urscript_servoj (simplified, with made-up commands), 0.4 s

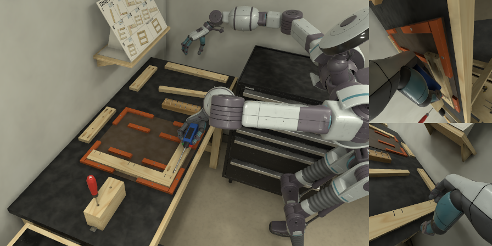R joints 99 80 -79 71 126 -47 -53, 741 -695 123, 17 9 -98, 87 44 20, 72, tips 22 12 153, 29 105 155, 6 104 155. L joints 123 9 -122 105 46 -104 36, 690 42 69, 26 93 -26, -81 36 46, 33, tips 34 -31 153, 27 -87 155, 6 -81 153. Torso joints 443. Base. Camera 613 1142 1154, 7 -74 -66, -99 -11 3
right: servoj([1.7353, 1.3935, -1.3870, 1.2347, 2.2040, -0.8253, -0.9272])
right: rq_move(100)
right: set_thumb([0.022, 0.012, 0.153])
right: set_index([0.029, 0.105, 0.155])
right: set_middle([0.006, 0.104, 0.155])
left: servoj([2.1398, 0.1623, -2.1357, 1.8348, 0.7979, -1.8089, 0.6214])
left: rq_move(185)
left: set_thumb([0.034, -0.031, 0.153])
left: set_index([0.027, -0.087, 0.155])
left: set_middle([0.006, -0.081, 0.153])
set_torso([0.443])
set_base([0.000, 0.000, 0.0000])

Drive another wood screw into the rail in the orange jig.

right: servoj([1.7329, 1.3947, -1.3869, 1.2338, 2.2085, -0.8249, -0.9314])
right: set_thumb([0.022, 0.011, 0.153])
right: set_middle([0.006, 0.105, 0.155])
left: servoj([2.1555, 0.1027, -2.0989, 1.8155, 0.8560, -1.8462, 0.5987])
left: rq_move(212)
left: set_thumb([0.023, -0.065, 0.142])
left: set_index([0.029, -0.063, 0.148])
left: set_middle([0.006, -0.074, 0.151])
set_base([0.000, 0.001, 0.0028])
